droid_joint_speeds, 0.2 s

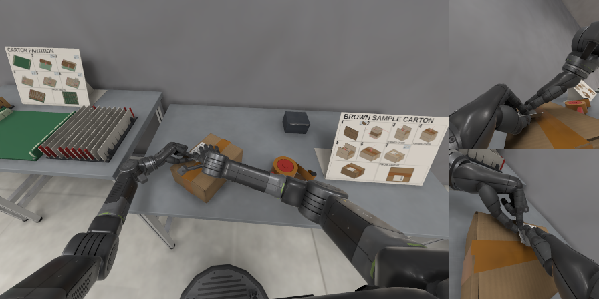R joints 46 12 -71 85 10 -69 61, 517 27 84, 10 1 -99, 98 16 10, 29, tips 56 104 74, 27 143 97, 4 154 102, -18 145 98, -40 122 85. L joints 30 14 -11 51 115 -66 -76, 551 94 130, 10 -85 -51, -58 37 -73, 0, tips 15 -38 124, 17 -50 125, 6 -44 71, -10 -41 63, -22 -40 57. Torso joints 368. Base. Head -5 48. Camera 72 -6 698, 66 -6 -75, -9 -100 0

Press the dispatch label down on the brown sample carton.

[-0.04, -0.01, -0.01, -0.09, -0.04, 0.09, 0.01, 0.69, 0.000, 0.000, 0.000, 0.000, 0.000, 0.000, 0.000, 0.000, 0.000, 0.000, 0.000, 0.000, 0.000, 0.000, 0.000, 0.01, 0.00, 0.00, -0.01, 0.00, 0.00, 0.00, 1.00, 0.000, 0.000, 0.000, 0.000, 0.000, 0.000, 0.000, 0.000, 0.000, 0.000, 0.000, 0.000, 0.000, 0.000, 0.000, 0.000, 0.000, 0.000, 0.00, 0.00, 0.00]
